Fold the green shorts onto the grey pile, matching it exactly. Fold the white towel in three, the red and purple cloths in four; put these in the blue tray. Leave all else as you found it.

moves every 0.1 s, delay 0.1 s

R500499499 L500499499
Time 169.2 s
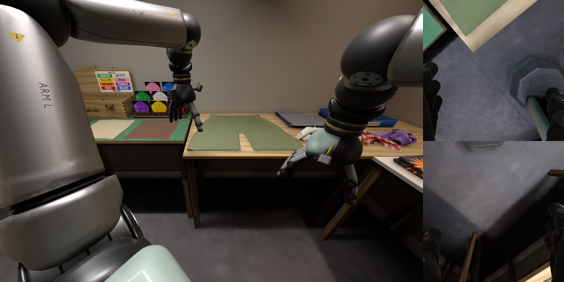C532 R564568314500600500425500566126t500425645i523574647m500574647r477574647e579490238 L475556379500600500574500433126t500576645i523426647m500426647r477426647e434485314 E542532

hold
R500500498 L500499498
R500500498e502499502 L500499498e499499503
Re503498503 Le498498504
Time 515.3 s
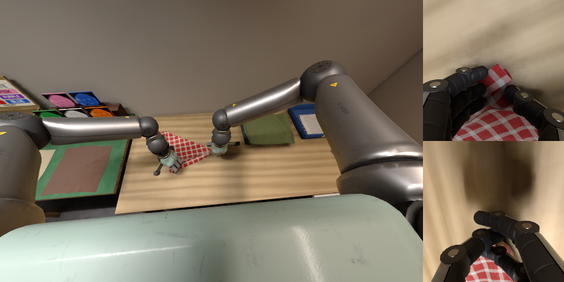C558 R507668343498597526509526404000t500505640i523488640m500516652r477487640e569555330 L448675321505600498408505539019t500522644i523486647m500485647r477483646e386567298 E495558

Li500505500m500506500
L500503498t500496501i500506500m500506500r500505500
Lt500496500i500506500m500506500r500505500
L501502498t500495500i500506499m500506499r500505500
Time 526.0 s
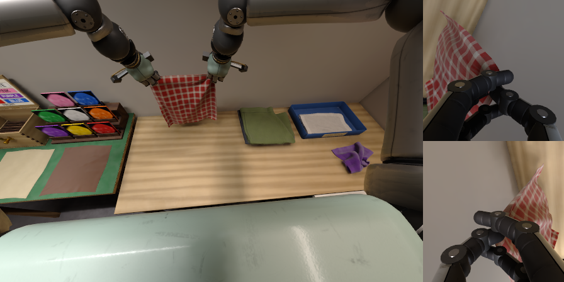C558 R503585385489581558481555419000t500504640i523488640m500516652r477487640e578511320 L439585380500581559450449570000t500504642i523513640m500491649r477511640e384516291 E495558

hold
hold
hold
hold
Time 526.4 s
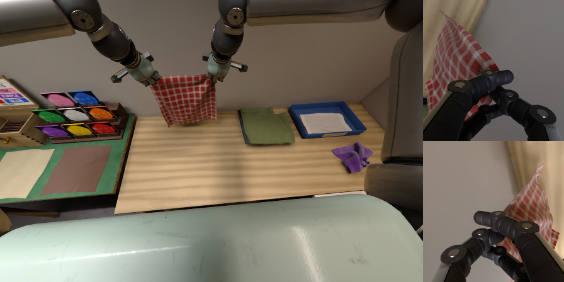C558 R503585385489581558481555419000t500505640i523488640m500516652r477487640e578511320 L439585380500581559450449570000t500504642i523513640m500491649r477511640e384516291 E495558

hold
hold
R497506506500501499500e489501503 L497506506500499501500
R492514513501501498500 L492514513
R490518517501501498500 L489518517501499502500
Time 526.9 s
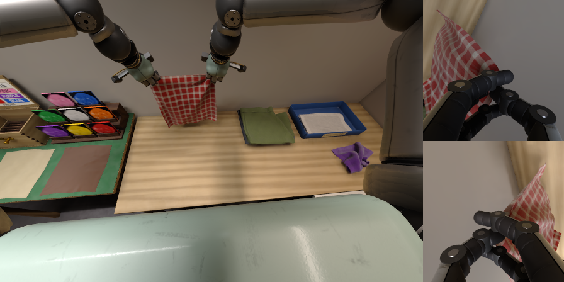C558 R501588389491581558481556419000t500505640i523488640m500516652r477487640e574512322 L438588383499581559450449570000t500504642i523513640m500491649r477511640e384517293 E495558

R490517517501502498500 L489517517501499502500
R492516516502502498500 L491515516501499502500
R492515513 L492515513501498502500
R494515505501501500500 L493515505
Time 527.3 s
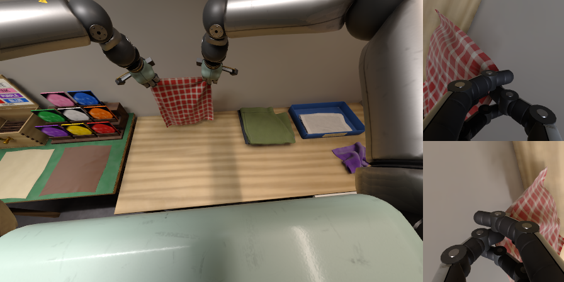C558 R497596395494580559481558420000t500505640i523488640m500516652r477487640e566517324 L433596390495580559450447568000t500504642i523513640m500491649r477511640e386522296 E495558

R496515497500501500500 L495515497500499500500
R496515493499501500500 L495515493499499499500
R497515490499501501500 L495515490
R499515482498501501500 L498514482498499499500
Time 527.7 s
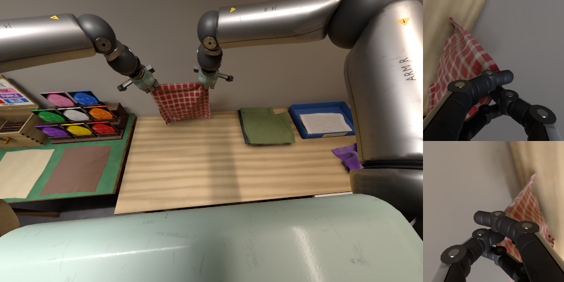C558 R494603394495581559480557420000t500505640i523488640m500516652r477487640e563521326 L431603388495581559449448568000t500504642i523513640m500491649r477511640e384525295 E495558

R501514474497501500500 L500513473497499499500
R502512469497501500500 L501512469497499499500
R501512468496501501500e501503501 L501512468497499499500
R501515471496501501500e500503501 L502515471497499500500
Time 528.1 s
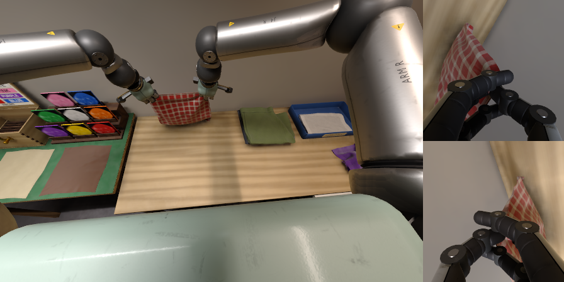C558 R494609382495584555478553418000t500505640i523488640m500516652r477487640e564522326 L431609376496583555447452569000t500504642i523513640m500491649r477511640e379528291 E495558

R502518474497501500500 L502518474497499500500
R503520476497501500500 L502519476497499499500
R503520475497501500500 L502519475497499499500
R503519474497500500500 L502519474497499499500
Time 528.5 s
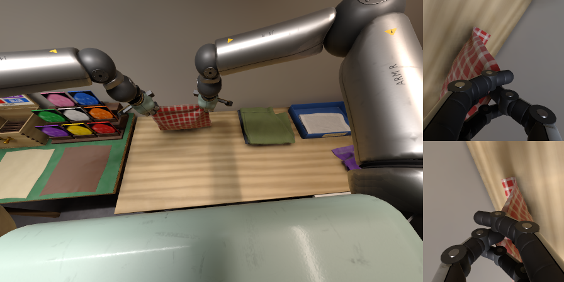C558 R495618371496586551477549416000t500505640i523488640m500516652r477487640e564525327 L431617365496586551445455570000t500504642i523513640m500491649r477511640e376531289 E495558

R502518474497500500500 L502519475497499500500
R503519475497501500500 L502519475497499500500e499505500
R503520475497501500500 L503519475497499499500
R503521475497501500500 L503520476497499499500
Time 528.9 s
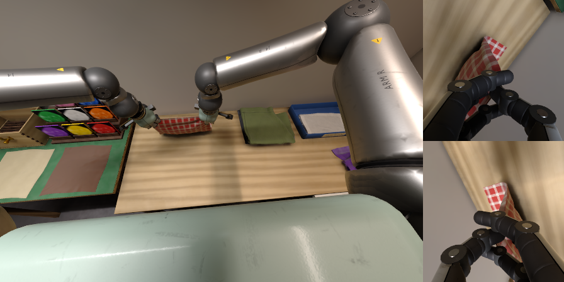C558 R496626361496588547476545414000t500505640i523488640m500516652r477487640e563529328 L432626355496588548444459571000t500504642i523513640m500491649r477511640e375534289 E495558

R503522475496501500500 L503522475496499499500
R503522476496501500500e496510502 L503522475496499499500
R503522475496501500500e495511502 L503522475496499500500
R503522475497501500500 L502522475497499500500
